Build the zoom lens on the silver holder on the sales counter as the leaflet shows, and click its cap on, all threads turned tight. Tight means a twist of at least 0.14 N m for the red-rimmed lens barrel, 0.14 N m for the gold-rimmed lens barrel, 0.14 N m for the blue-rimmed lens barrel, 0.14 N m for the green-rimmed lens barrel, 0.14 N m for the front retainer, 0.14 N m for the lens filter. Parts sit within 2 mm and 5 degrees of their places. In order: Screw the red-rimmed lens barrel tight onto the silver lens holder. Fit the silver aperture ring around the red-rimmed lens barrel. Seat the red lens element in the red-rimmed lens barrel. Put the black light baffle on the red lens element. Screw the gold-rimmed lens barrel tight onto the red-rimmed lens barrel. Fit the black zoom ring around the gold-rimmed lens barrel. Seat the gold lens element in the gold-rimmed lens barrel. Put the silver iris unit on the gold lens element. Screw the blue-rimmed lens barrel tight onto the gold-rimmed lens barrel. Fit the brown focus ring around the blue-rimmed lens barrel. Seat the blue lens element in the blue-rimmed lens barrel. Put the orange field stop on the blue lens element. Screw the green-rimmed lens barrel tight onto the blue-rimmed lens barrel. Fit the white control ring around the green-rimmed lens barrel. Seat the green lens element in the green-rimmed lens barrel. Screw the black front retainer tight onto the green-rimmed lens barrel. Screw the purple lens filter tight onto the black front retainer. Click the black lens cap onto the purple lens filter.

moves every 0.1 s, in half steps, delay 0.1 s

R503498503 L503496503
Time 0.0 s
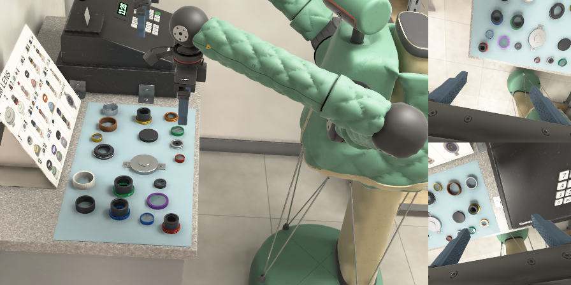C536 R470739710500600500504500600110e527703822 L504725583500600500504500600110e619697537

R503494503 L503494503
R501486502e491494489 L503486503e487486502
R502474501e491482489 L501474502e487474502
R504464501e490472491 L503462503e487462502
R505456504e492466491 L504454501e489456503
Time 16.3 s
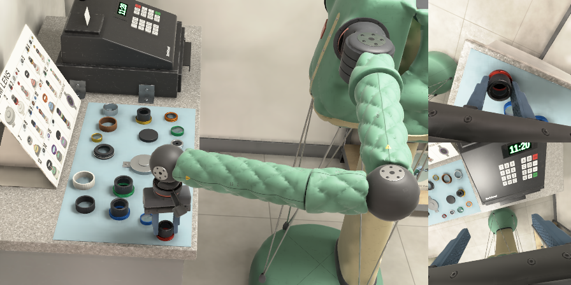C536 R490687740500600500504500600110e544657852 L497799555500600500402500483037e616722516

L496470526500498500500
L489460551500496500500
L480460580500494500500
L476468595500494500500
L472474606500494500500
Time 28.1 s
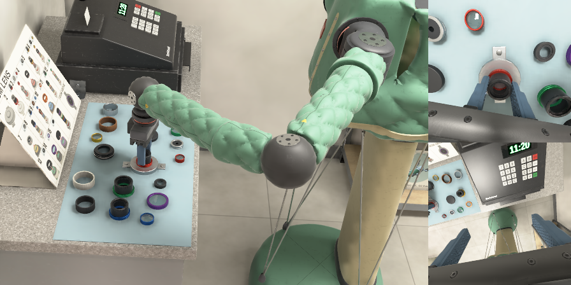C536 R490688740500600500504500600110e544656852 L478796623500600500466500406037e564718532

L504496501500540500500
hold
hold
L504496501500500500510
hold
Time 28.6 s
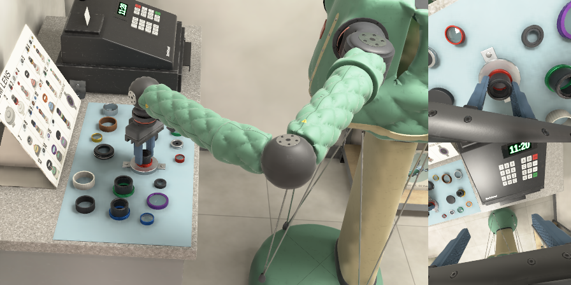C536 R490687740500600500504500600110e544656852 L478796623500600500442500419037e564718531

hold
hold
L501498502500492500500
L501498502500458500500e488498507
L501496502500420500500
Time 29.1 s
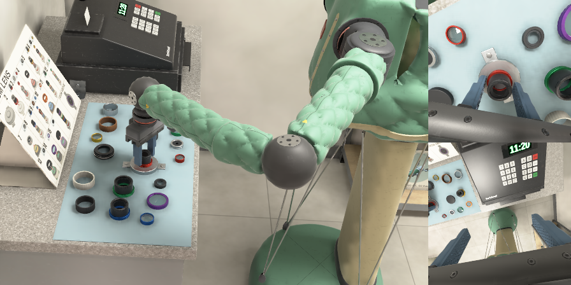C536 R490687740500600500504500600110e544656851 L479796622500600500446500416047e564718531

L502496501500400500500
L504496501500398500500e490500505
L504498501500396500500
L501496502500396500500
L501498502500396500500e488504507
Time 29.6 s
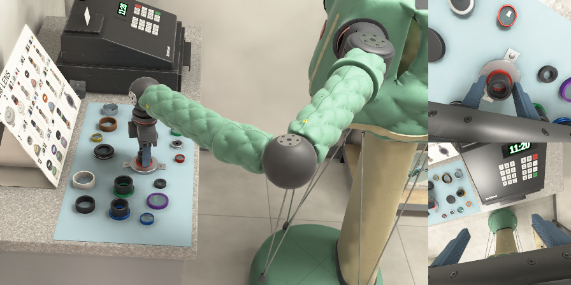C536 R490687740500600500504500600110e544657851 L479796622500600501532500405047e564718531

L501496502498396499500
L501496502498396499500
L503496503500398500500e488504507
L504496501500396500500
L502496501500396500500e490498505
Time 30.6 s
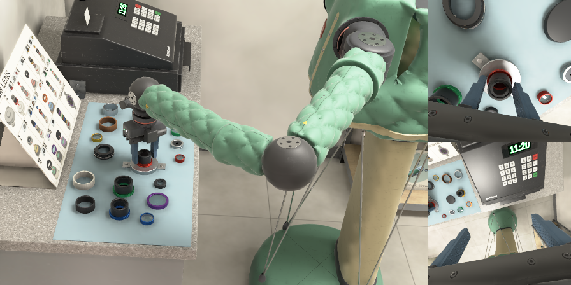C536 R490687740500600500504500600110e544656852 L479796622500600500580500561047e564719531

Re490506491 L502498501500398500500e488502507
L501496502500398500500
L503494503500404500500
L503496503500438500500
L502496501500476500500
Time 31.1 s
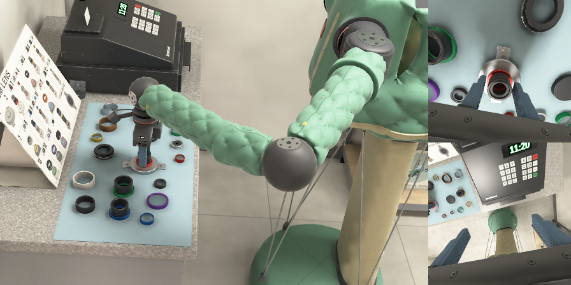C536 R490688740500600500504500600110e544656852 L479796623500600500503500600047e564719531

hold
hold
L501496502500502500486
hold
hold
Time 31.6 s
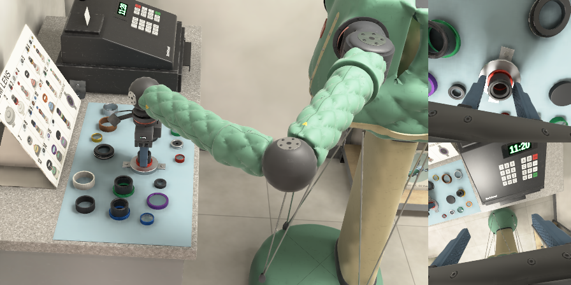C536 R490687740500600500504500600110e544656852 L478796622500600501499499600039e564720531

hold
L504498501500506500500
Re490506491 L504498501500544500494e488496507
L504498501500584500500
L504498501500604500500
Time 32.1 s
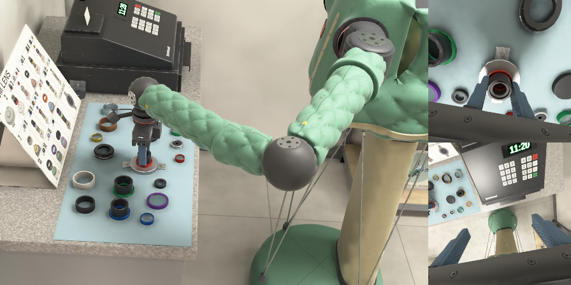C536 R490688740500600500504500600110e544656852 L478796623500600500520500598037e564719531

L504498501499608502500e487500509
L504498501499610502500
L504498501500608500500
L504498501498610499500e485498508
L504498501499606502500
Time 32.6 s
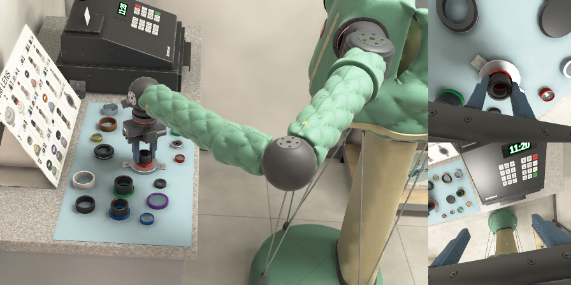C536 R490688740500600500504500600110e544656852 L478796623500600501593500537037e564719531

L502498501500606500500
Re490506491 L502498501500610500500e488500507
L502498501499612502500
L502498501499610502500
Re490506491 L502498501499608502500e488498507
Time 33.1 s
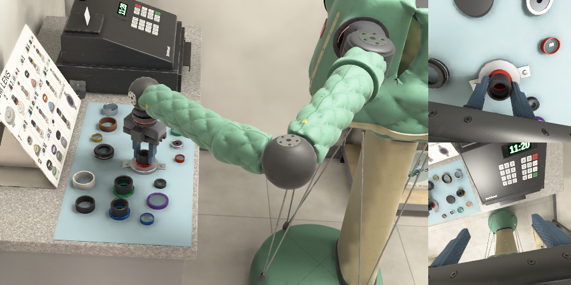C536 R490687740500600500504500600110e544655852 L479796623500600500582500442037e564718531

L502498501499608502500
L502498501499610502500
L502498501500606500500e488500507
L502498501500586500500
L501498502500566500500
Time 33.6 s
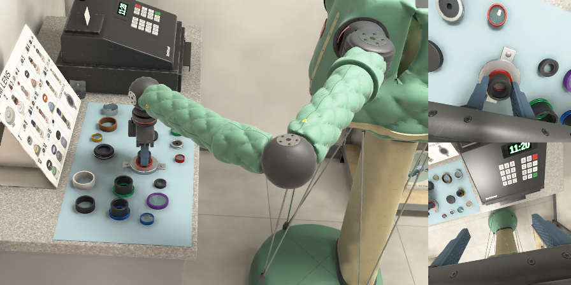C536 R490687740500600500504500600110e544655851 L479796622500600500500500400038e564718531

L504496501500536500500
hold
hold
hold
L504496501500518500500
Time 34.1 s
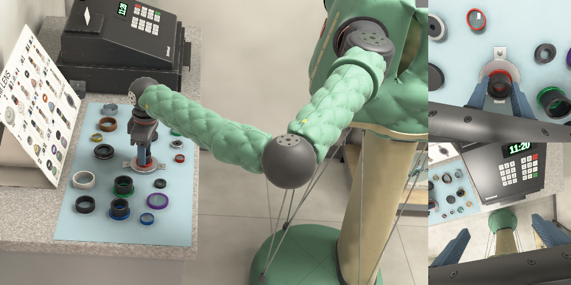C536 R490688740500600500504500600110e544655852 L478796623500600500478500402037e564718531

L503496503500532500500
L501496502500526500500
hold
hold
L501496502499502502522
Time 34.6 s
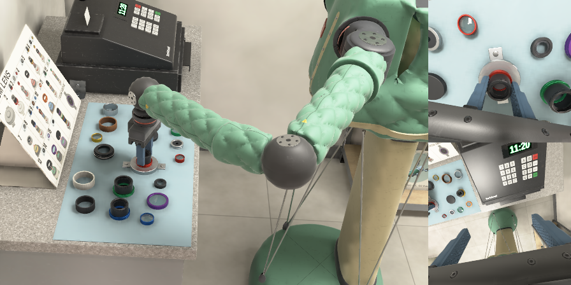C536 R490687739500600500504500600110e544655852 L479796622500600500464500407037e564718531

hold
hold
hold
hold
L502490501
L501480502
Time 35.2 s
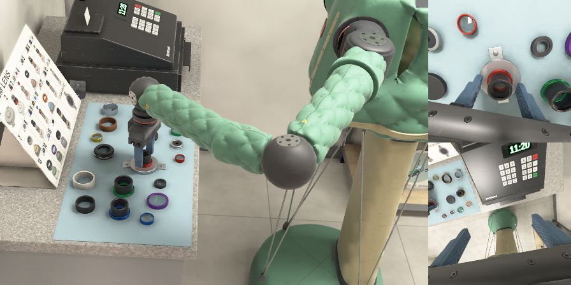C536 R490688740500600500504500600110e544655852 L479796623500600500464500407059e564718531

L501454504500496500500e493484504
L498430512500490500500e488478507
L488414532500480500500e467472519
L477412556500468500500
L462434578500460500500
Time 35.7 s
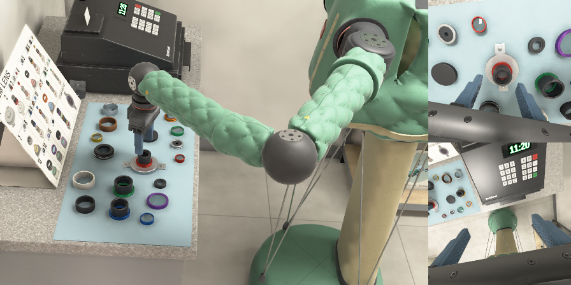C536 R490687740500600500504500600110e545655852 L477783625500600500471500404059e562713532

L455462593501458498500
L450484604500458500500e396482575
L452502603498460499500e399490578
L452512603500460500500e402498583
L455520601500460500500e408504585
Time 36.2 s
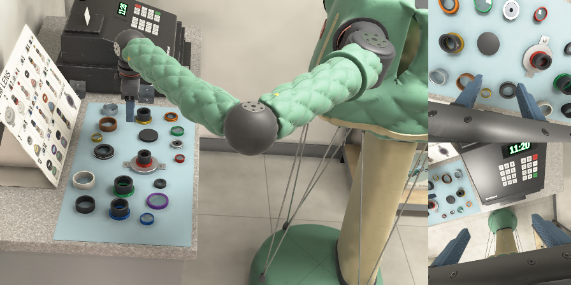C536 R489688740500600500504500600110e544656851 L465775649500600500508500400059e541708548

L455530599499460502500e414514585
L456536597499462502500e417518590
L454544597501460502500e423520590
L456550591501460502500
L465552573500464500500
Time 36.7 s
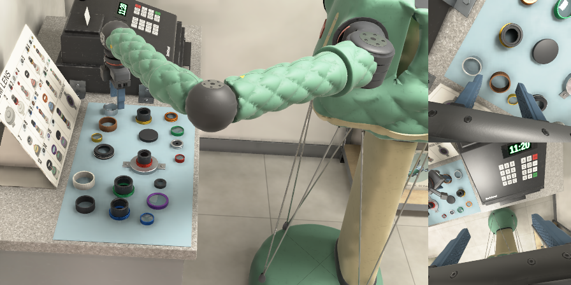C536 R490687740500600500504500600110e545655851 L453784674500600500543500410059e520709569

L479544550500470500500
L490530526501480502500
L498514508501490502500
L502504501
hold
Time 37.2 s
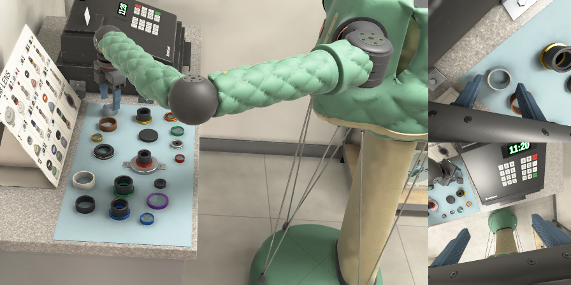C536 R490688740500600500504500600110e545655851 L447794687500600500562500422059e512715580

L502498501
hold
hold
hold
L502496499
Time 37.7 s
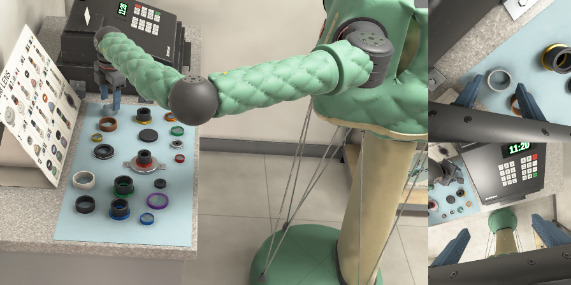C536 R490688740500600500504500600110e545655851 L447795687500600500562500422059e512715580

L503496497
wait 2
L502498501
hold
L501506502
L501520502
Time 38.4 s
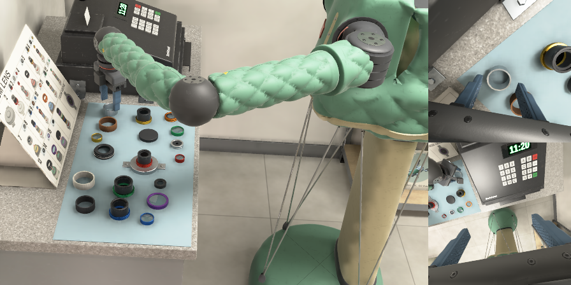C536 R490688740500600500504500600110e545655851 L447795686500600500562500422059e513715580

L501528502e488518517
L501526502e488516517
Re487512494 L502516501
L504506501
hold
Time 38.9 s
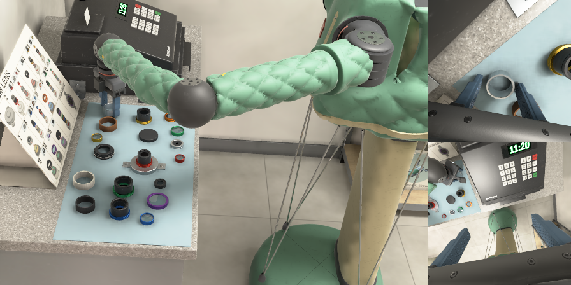C536 R490687740500600500504500600110e544655851 L447801687500600500562500422059e512717581

L502494501
hold
L502498501500500500483
hold
hold
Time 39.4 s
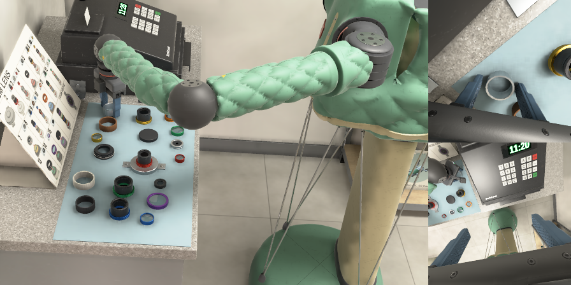C536 R490687740500600500504500600110e544656851 L447801687500600500562500422059e512718581

hold
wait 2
L502492499500498500496
L502486499
L507474490e500492500
L517458472500496500500e511478484
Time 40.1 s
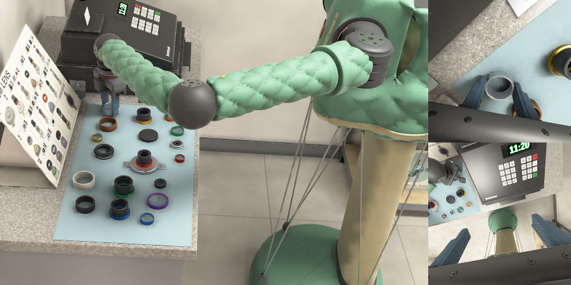C536 R490688740500600500504500600110e544656851 L447800687500600500563500422045e512718580

L531446447500494500500e530480457
L542450423500492500500e546488437
L547452406500492500500e558486426
L550466402498492499500e559494430
L550470402498492499500e566494428
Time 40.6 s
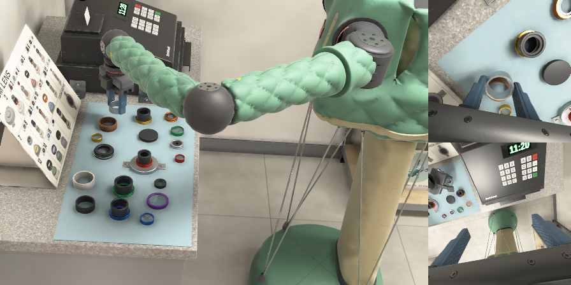C536 R490688740500600500504500600110e544656851 L455789671500600501567501426045e523712565

L551476400498492499500e569500431
L551482400501492498500e575504431
L553484401501494498500
L553490401500494500500
L553496399498492499500
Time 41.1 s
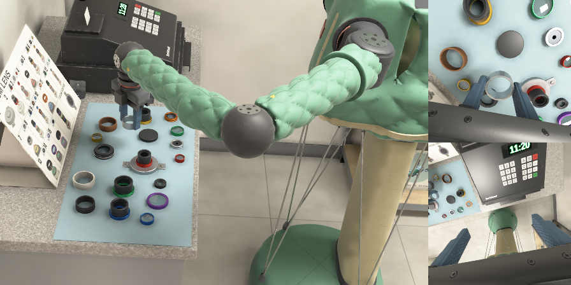C536 R490688740500600500504500600110e544656851 L468784644500600501572501431045e544711545

L548504410498492499500
L538514430498492499500e553510468
L526518456500494500500
L512512483500496500500
L506508495
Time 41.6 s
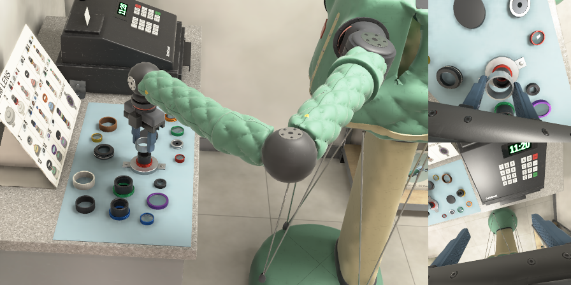C536 R490687739500600500504500600110e544656852 L478786623500600500576501435045e564714532

hold
hold
hold
hold
hold
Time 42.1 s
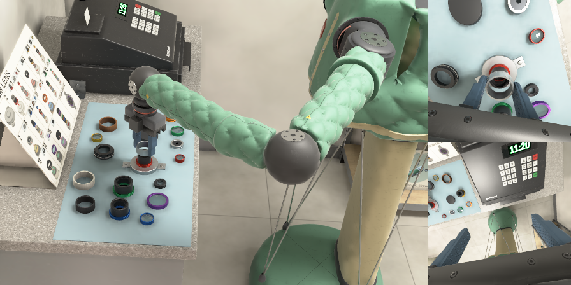C536 R490688740500600500504500600110e544656852 L478788622500600500577500436045e565714531

L501496504
hold
L501496504
hold
hold
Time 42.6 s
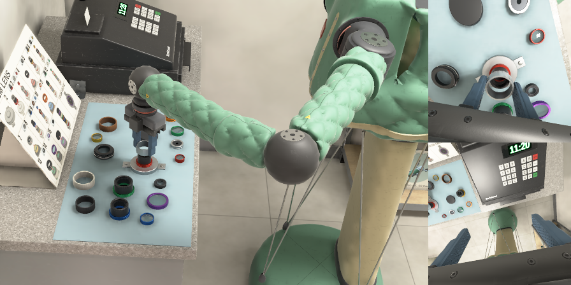C536 R490688740500600500504500600110e544656852 L478788623500600500577500436045e564714531

hold
L504498501
L504502501
L504504501
L502506501
L502508501
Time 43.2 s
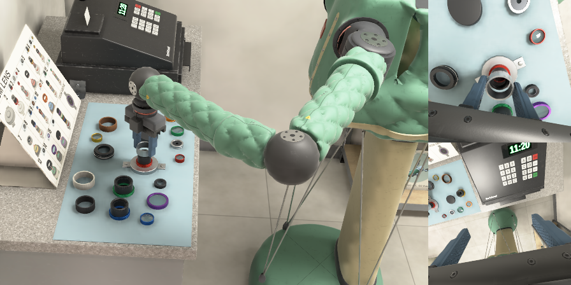C536 R490687740500600500504500600110e544656852 L479789622500600500577500436045e565715531

L503510503
L503508503
L503508503
L501508502
L501508502
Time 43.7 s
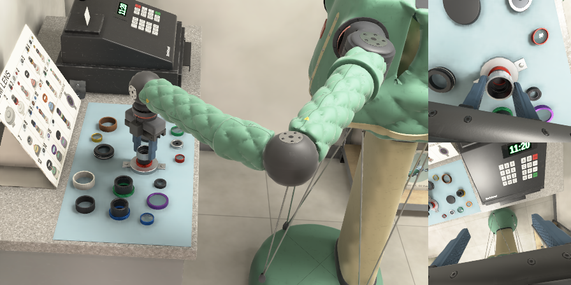C536 R490687740500600500504500600110e544656852 L479792622500600500577500436045e564716531

L502508501
L502508501
L504508501
L503508503
L503506503
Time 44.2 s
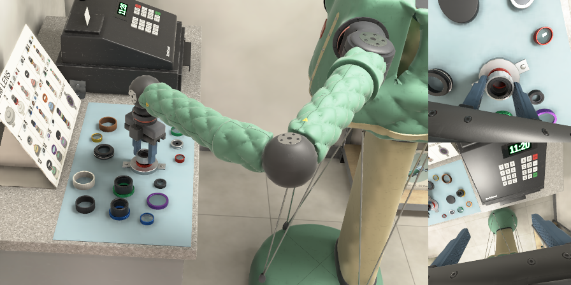C536 R490687740500600500504500600110e544656852 L479795622500600500577500436045e564717531

hold
hold
hold
L502496501500500500510
hold
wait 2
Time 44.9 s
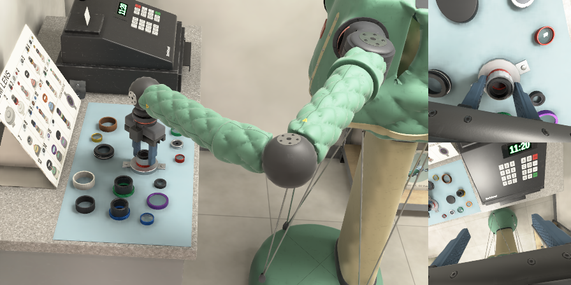C536 R490687740500600500504500600110e544656852 L479796622500600500577500436055e564717531

L503492503
L503486503
L503466503
L507438504500498500500e494478505
L529430513500492500500
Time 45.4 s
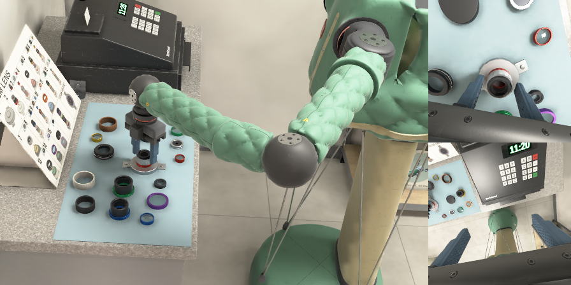C536 R490688740500600500504500600110e544656852 L479793622500600500577500436055e564716531

L563444525500486500500
L588480533498482499500
L592524534500482500500
L580554532500484500500
L561566525501486498500e495520503
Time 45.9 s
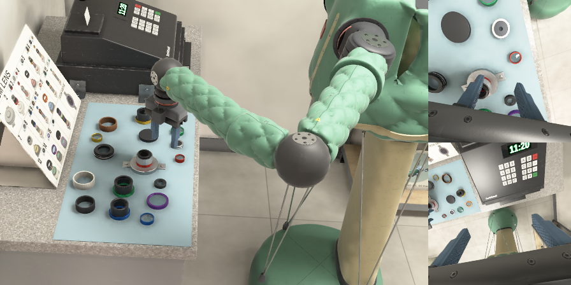C536 R490687740500600500504500600110e544656851 L494785628499600500584501446055e570715528

L539552516501490498500e490512505
L519528508
L507510504500498500500
hold
hold
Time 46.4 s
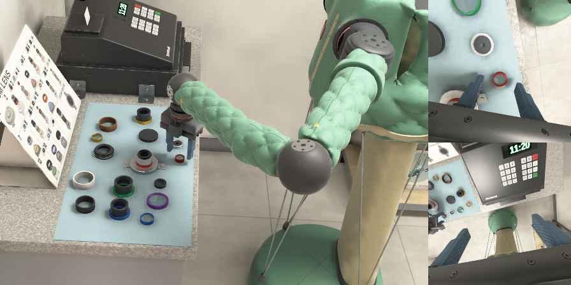C536 R489688740500600500504500600110e544657851 L503797631500600500588500453055e571718528

hold
hold
L501508502
L501516502
L502518501
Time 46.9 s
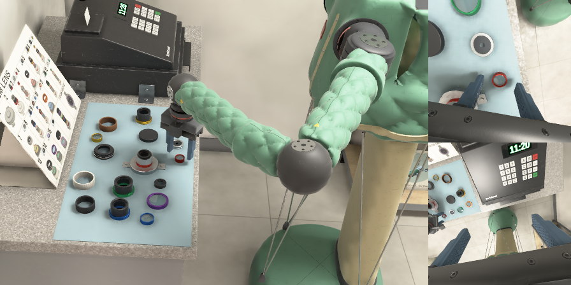C536 R490687740500600500504500600110e544656851 L503797632500600500588500453055e571718528

L502512501
L503506503
L503500503
hold
hold
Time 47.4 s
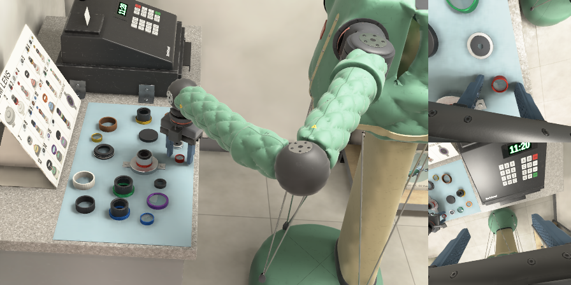C536 R490687740500600500504500600110e544656851 L503801632500600500588500453055e571719528

L502498501500500500469
hold
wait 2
L503496503
hold
L501494502
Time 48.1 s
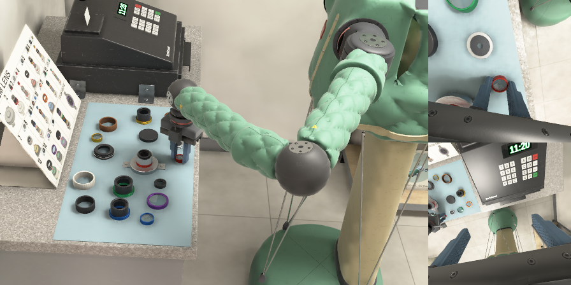C536 R490687740500600500504500600110e544656851 L503801631500600500588500453027e571719528

L501488502
L494476498500492500500
L483460495500480500500
L466448488500470500500
L447444482500464500500e481480509
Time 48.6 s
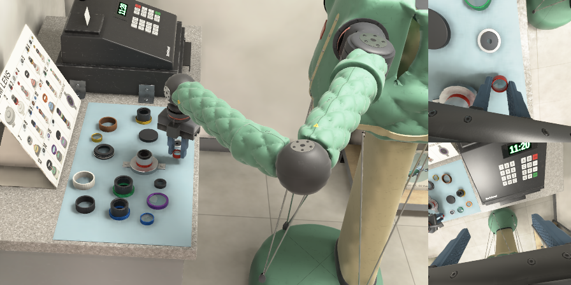C536 R490687740500600500504500600110e544656851 L500795630500600500592500461027e571718528

L430448475500458500500e470480516
L423456473498454499500e463484518
L428474474498454501500e466490517
L443492481499458502500
L464506487499470502500
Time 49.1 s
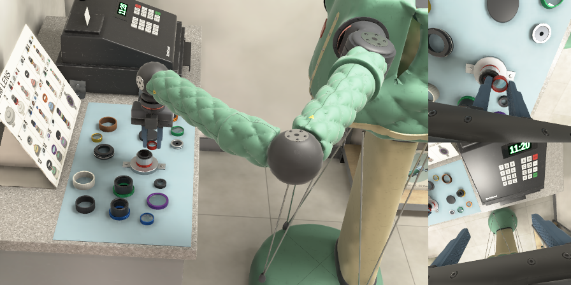C536 R489688740500600500504500600110e544656852 L482786624500600500600500500027e566714530

L485504495500484500500
L498504499
hold
L503498503499500502500
hold
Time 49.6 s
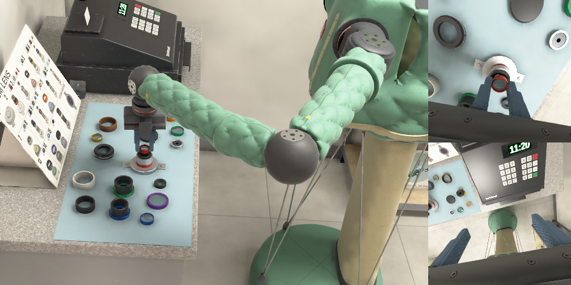C536 R490687740500600500504500600110e544656851 L478787622500600500599500511027e564714531

hold
L502498501
L502504501
L502506501
L501506502
L501506502
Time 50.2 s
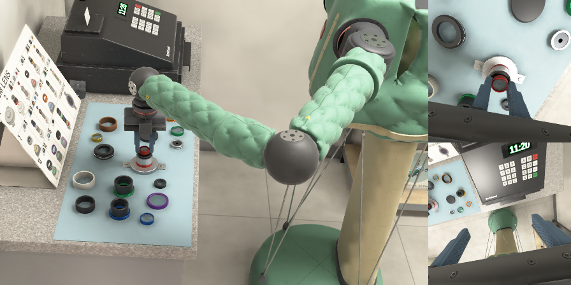C536 R490687740500600500504500600110e544656851 L478789622500600500599500511027e564715531

L503508503
L504504501
hold
L501498502
hold
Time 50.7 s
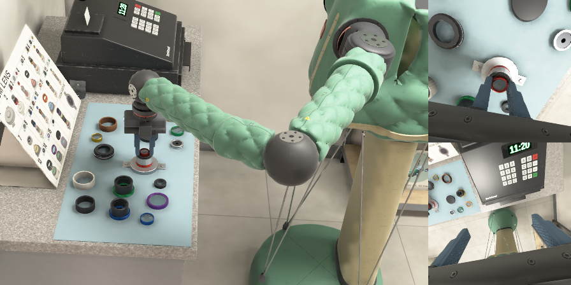C536 R490687740500600500504500600110e544656851 L478791622500600500599500511027e564715531

hold
L501498502500500500521
hold
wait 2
L504494501
L504488501
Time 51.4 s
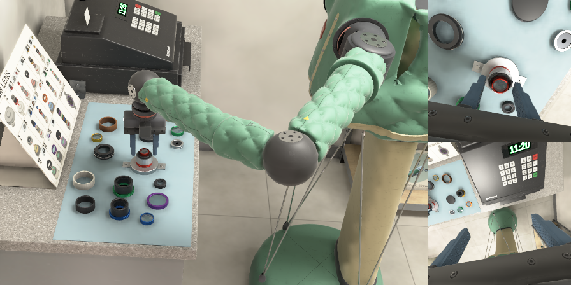C536 R489688740500600500504500600110e544656851 L478791622500600500599500511048e564715531

L505472497500494500500
L509452490500486500500
L523456473500474500500
L538482449500458500500
L547514433500450500500e562508473
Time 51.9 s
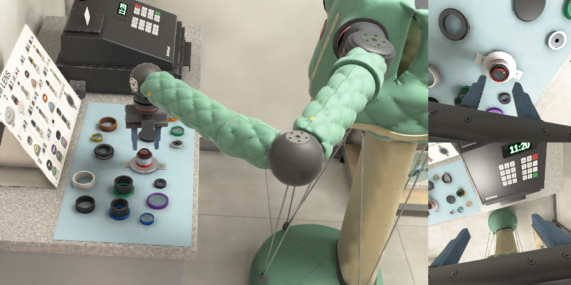C536 R490687740500600500504500600110e544656851 L480784620500600500598500521048e568714529

L547542433500452500500
L537552446498460499500
L528554462498468499500
L516540480500478500500
L508522494500488500500
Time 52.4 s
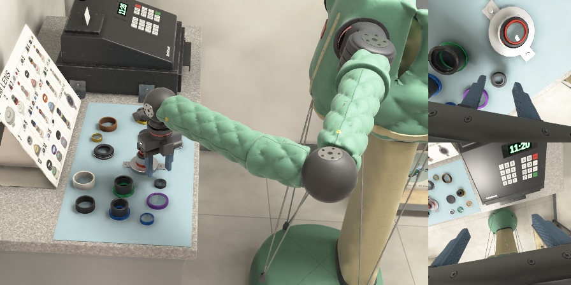C536 R490687739500600500504500600110e544656852 L490794604500600500582500557048e584718523

L504506499
hold
L504496501
hold
hold
